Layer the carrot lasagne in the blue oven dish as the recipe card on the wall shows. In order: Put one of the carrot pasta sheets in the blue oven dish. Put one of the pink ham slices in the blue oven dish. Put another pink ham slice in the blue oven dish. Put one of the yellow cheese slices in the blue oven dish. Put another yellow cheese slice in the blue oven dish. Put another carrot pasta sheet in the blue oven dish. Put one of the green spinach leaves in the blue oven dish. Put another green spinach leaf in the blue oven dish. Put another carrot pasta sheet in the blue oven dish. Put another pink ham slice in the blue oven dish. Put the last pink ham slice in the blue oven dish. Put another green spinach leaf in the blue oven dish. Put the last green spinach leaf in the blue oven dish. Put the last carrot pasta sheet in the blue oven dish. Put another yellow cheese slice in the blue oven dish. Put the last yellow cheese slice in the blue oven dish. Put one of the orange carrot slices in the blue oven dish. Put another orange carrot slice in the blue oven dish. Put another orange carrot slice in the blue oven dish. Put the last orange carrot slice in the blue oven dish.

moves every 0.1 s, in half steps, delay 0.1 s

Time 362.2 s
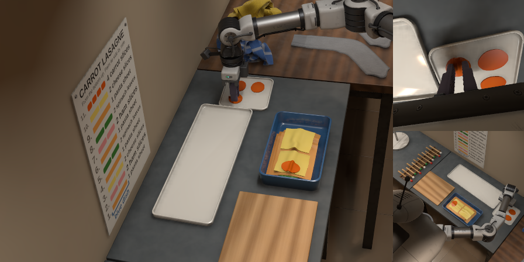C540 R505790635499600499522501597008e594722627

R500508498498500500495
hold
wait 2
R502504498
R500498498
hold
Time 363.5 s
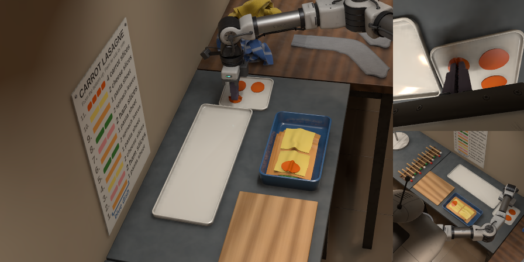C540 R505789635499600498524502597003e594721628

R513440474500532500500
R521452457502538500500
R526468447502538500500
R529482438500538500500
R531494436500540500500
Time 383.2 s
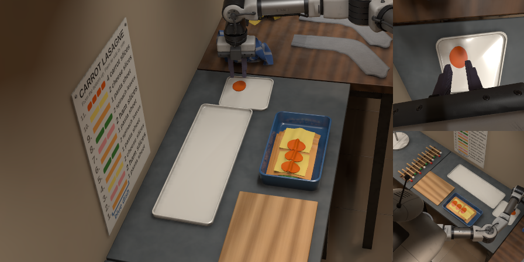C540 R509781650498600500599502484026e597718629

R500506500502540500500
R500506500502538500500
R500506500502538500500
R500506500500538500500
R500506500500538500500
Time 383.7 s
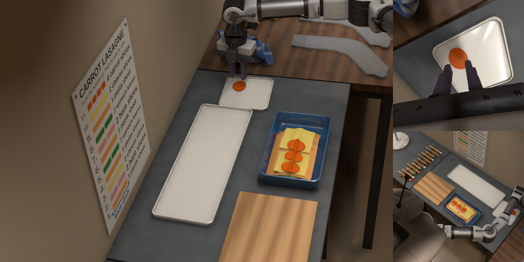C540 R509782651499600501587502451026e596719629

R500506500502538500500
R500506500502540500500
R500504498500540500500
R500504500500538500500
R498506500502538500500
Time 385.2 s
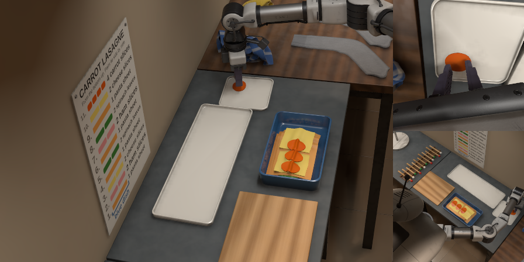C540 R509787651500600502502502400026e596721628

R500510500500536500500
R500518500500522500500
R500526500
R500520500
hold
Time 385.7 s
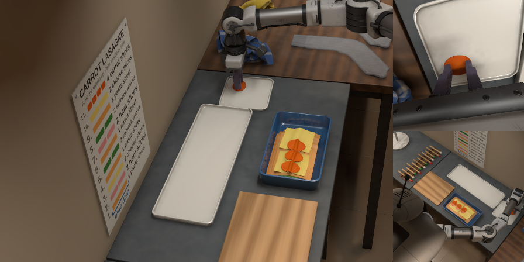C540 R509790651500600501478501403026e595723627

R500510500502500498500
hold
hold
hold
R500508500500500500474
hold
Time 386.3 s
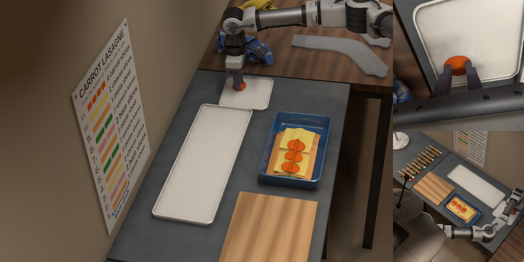C540 R509790651500600502477502403026e595723627

hold
hold
hold
hold
hold
R502502502
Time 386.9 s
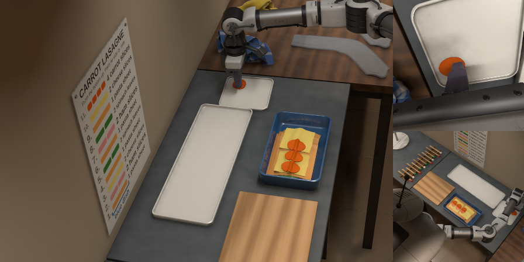C540 R509790650500600501477501403000e595723627

R502498502
hold
R500498502
hold
hold
R500468500
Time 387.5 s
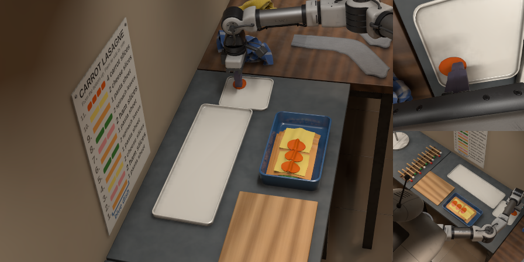C540 R509790651500600502477502403000e595723628

R500438500500500500527
R500422500
R500430500
R498456500
hold
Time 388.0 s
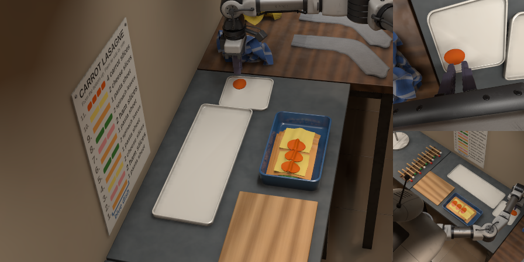C540 R509775651500600502477502403021e596716629

hold
hold
R500500500
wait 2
R500502500500484500500
R500506502500468500500
R500506502498460500500
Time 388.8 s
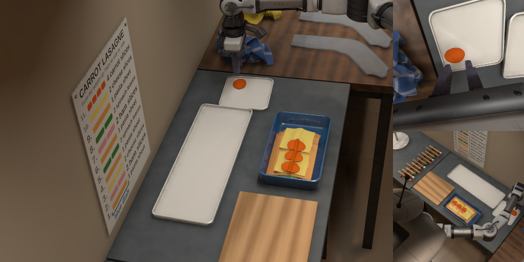C540 R509775651500600502484502401027e596715629

R500506502498458500500
R500506502500458500500e502512500
R502508502500460500500
R502508502498460500500
R500506502498460500500
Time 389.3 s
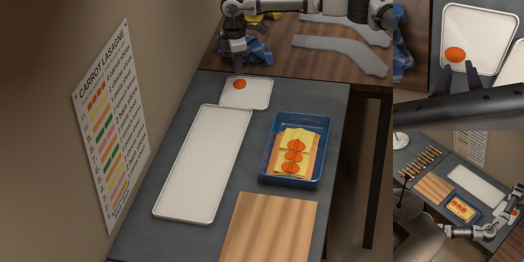C540 R509776651500600502517502402027e596717629

R500506502500460500500
R500506500500460500500
R500506502498460500500
R500506502498460500500
R500506502500458500500
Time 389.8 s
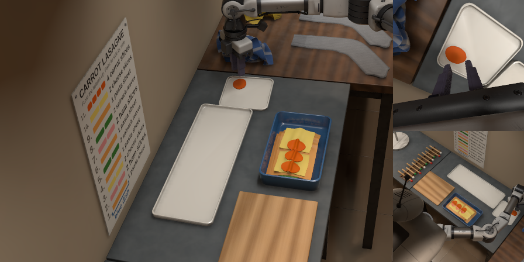C540 R509778652499600502551502414027e597717629

R500506500500458500500
R500506502498460500500
R500506502498460500500
R500506502500460500500
R500506500500460500500
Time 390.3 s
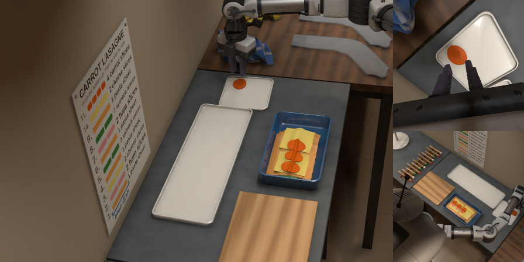C540 R509779652498600501578502438027e597717629

R500506502498460500500
R500506502498460500500
R500506502500460500500
R500506500500460500500
R500506500498460500500
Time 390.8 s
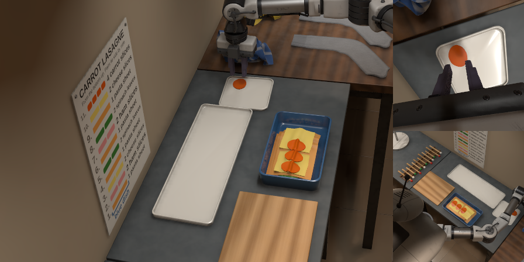C540 R509781652498600501595502470027e597718629

R500506502498460500500
R500506502500460500500
R500506500500460500500
R500506500498460500500
R500508500498460500500
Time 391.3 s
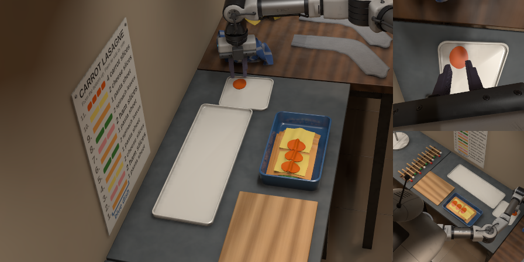C540 R509782653498600500600502506027e597718629

R500508500500458500500
R500506500500458500500
R500506500498460500500
R500506502498460498500
R500506500500460498500
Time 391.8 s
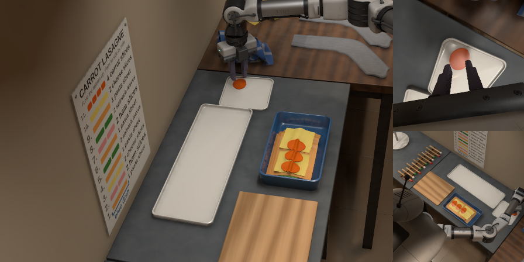C540 R509784653498600499591502541027e596719629

R500506500500460500500e502508500
R502506502498460500500
R502506502498460500500
R500504500500460500500
R500508500500460500500
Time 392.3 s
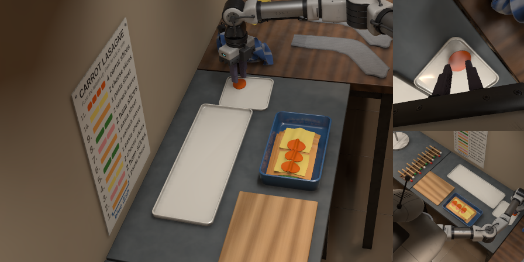C540 R509786653499600498568502573027e595720628

R500508500498460500500
R500506500498460500500
R500506500500460500500
R500506500500464500500
R502510502500478500500
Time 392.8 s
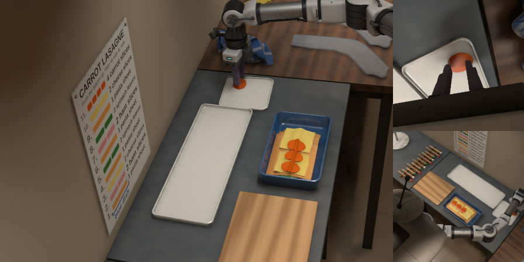C540 R510787653499600498541502591027e595720628

R502510502
hold
hold
hold
R500502502500510500500
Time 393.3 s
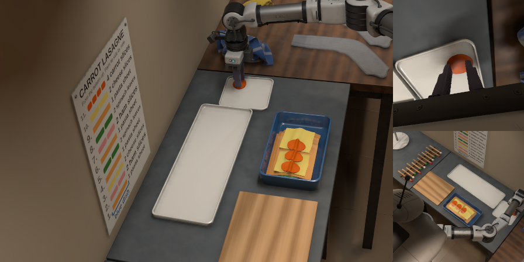C540 R510789653500600498532502595027e595721628

R500504502500520502500
R500510502500522502500
R500514500500520500500
hold
R500508498500504500497
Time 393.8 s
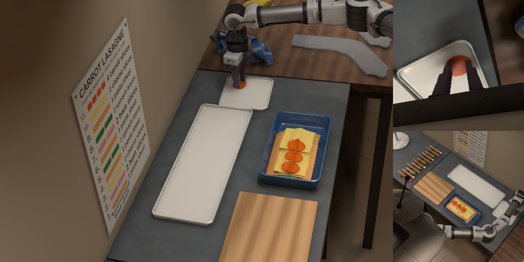C540 R510790653499600498546502589027e595722628

R500508500500500500509
hold
R500508498498500498490
hold
hold
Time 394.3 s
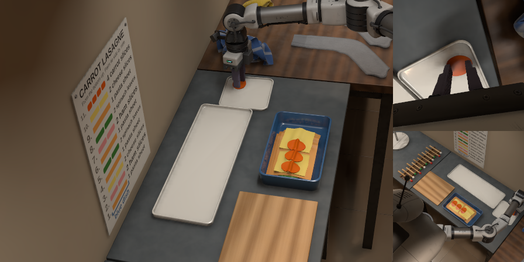C540 R510790654499600499547502588026e595722628

hold
R500508498498500500509
hold
hold
hold
R502508500
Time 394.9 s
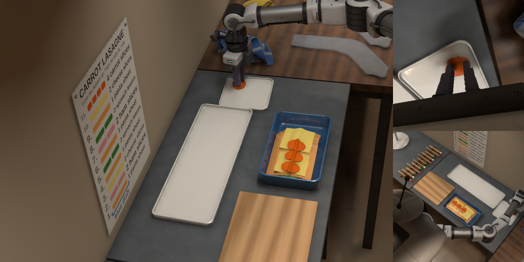C540 R509790653498600498547502588025e595722628

R502508502500500500490
R502508502500500500490
R502508502500500498490
hold
R500508496498498500492
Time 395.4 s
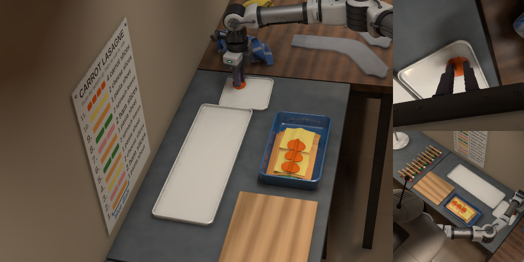C540 R510790654499600499547502588017e595722628

R500508498498498500492
R502508498500500500495
hold
hold
hold
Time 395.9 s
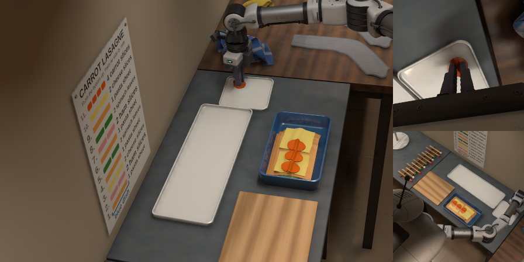C540 R510790654498600499547502588008e596722628

hold
R500508498
R500506498
R500500498
R500498498
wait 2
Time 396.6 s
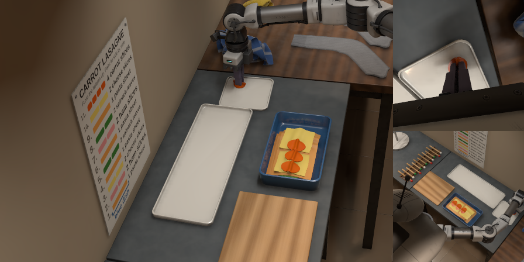C540 R510790653499600499547502588004e595722628

hold
R502474498498504500500
R503448494500510500500
R510432483500522500500
R518436464500534500500
R530452446500540500500
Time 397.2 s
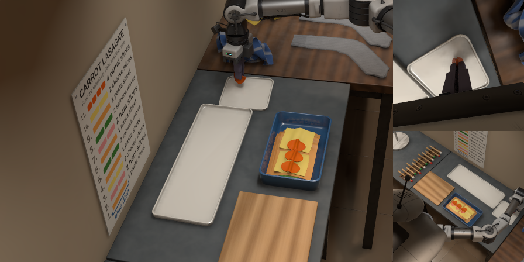C540 R511781652498600499553502585004e598717629

R536472433500540500500
R540488427500540500500
R539496425500540500500
R541502425500540500500
R541502425500540498500
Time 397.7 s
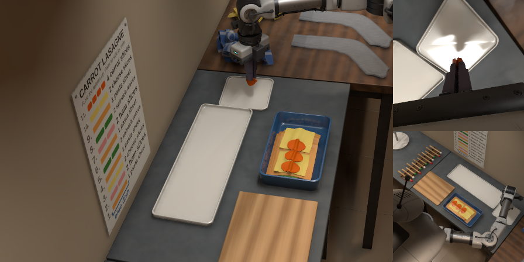C540 R521774633497600499581502558004e612714634

R541500425500540498500e533508506
R541500423500540500500
R539500423500540500500
R539500425500540500500
R539500425500540500500
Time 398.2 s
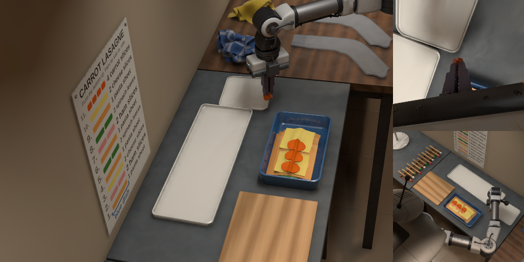C540 R530775614498600500595502530004e618715635

R541500425500540500500
R541500425500540500500
R539500423500540500500
R539504423500538500500
R538506427500538502500
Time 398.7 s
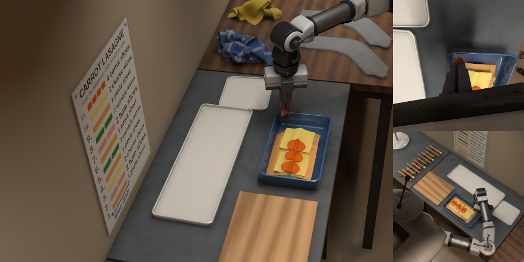C540 R541775595498600500600502495003e621715635

R531506440500532502500
R523504455498524500500
R513504476498514498500
R505502491500506500500
hold
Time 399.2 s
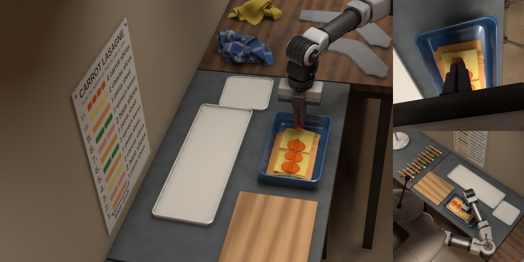C540 R548776581498600500596502472003e620716635

R500500500500500500500
R500504502
R500522500
R500542498e500526498
R500548496e498530496
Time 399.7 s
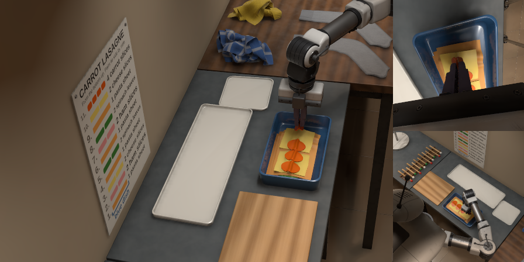C540 R548778581498600500596502471003e620717635

R500542498e498524496
R500528500e500514498
R500516500500500500527
hold
hold
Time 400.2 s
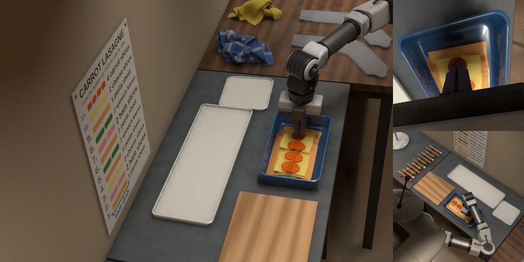C540 R548786580498600500596502471003e619722635

hold
hold
hold
hold
hold
R500474500500500500540
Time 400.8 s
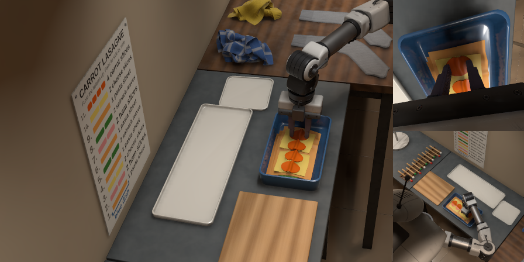C540 R548786580498600500596502471030e619722635

R500440500500500500540
R502408500500500500540
R508392499500500500540
R516388496500500500540
R523392493500500500540
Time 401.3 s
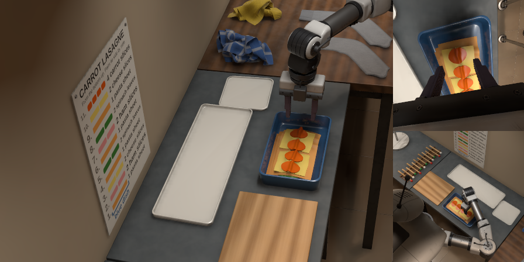C540 R549767580497600501596503471063e620713635

R525406493500500500540e514460500
R523424493e512474501
R514456496
hold
hold
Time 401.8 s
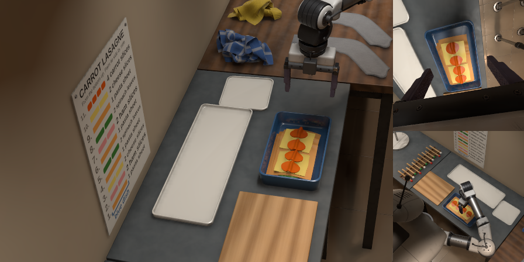C540 R554749579497600501596503471110e623704635

hold
hold
hold
hold
hold
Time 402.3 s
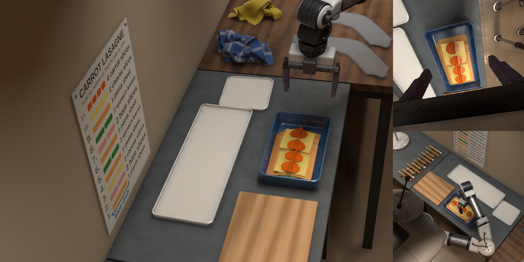C540 R554749579498600501596503471110e623703635

hold
hold
hold
hold
hold
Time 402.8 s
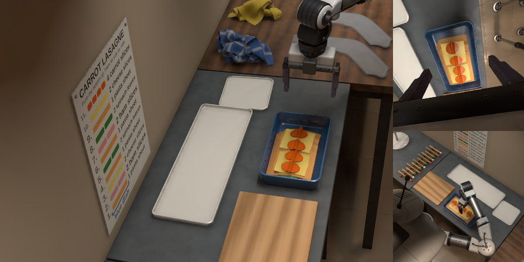C540 R554749579498600501596503471110e622703635

done
